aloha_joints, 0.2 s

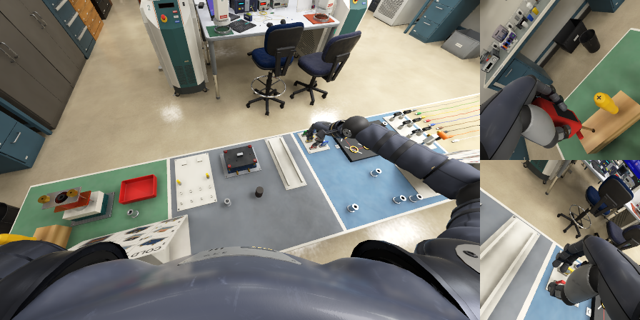R joints 46 61 -64 91 56 -42 21, 576 -337 152, 0 0 -100, 97 24 0, 25, tips 15 27 125, 24 67 126, 6 66 125, -10 40 66, -22 39 60. L joints -47 33 73 109 27 -85 47, 109 726 249, -5 3 -100, 0 -100 -3, 28, tips 12 -24 124, 21 -60 124, 4 -74 128, -13 -72 121, -30 -66 109. Torso joints 889. Base. Head 0 59. Camera 118 0 735, 52 0 -85, -1 -100 0
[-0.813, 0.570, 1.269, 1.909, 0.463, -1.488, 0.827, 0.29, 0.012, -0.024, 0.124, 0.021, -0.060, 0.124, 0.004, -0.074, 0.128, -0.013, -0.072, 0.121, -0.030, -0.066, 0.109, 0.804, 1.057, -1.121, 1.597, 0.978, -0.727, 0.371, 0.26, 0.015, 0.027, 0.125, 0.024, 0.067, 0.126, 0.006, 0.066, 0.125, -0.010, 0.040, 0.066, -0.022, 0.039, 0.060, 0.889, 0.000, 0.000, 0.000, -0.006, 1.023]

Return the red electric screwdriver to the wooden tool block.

[-0.806, 0.559, 1.252, 1.903, 0.450, -1.471, 0.830, 0.13, 0.013, -0.056, 0.113, 0.020, -0.051, 0.120, 0.005, -0.057, 0.122, -0.012, -0.068, 0.121, -0.027, -0.065, 0.109, 0.803, 1.058, -1.121, 1.596, 0.979, -0.726, 0.370, 0.26, 0.015, 0.027, 0.125, 0.024, 0.067, 0.126, 0.006, 0.066, 0.125, -0.010, 0.040, 0.065, -0.021, 0.039, 0.060, 0.889, 0.000, 0.000, 0.000, -0.006, 1.023]
